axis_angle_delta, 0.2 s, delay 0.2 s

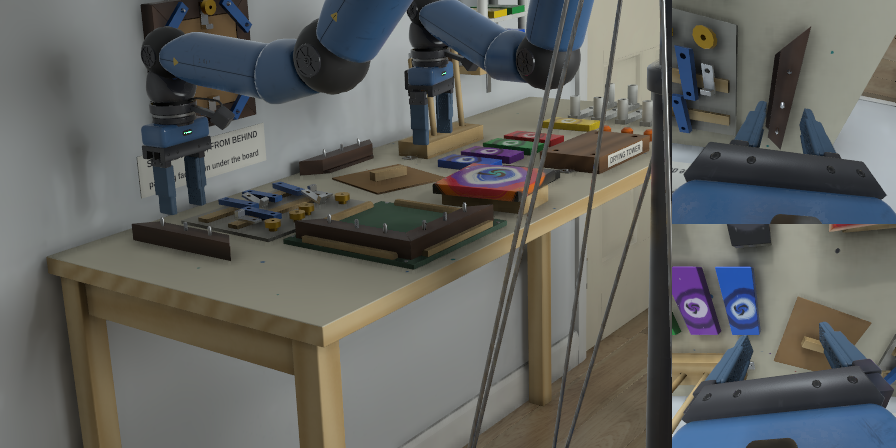R 443 -426 79, 0 0 -100, 0 100 0, 94. L 618 99 74, 0 0 -100, 17 98 0, 49. Base. Camera -394 1396 500, 48 -83 -28, -87 -48 -6

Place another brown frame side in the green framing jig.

right position: 0.0 0.0 0.0
left position: 0.1 -0.2 -2.5
base: 0.0 0.0 0.0
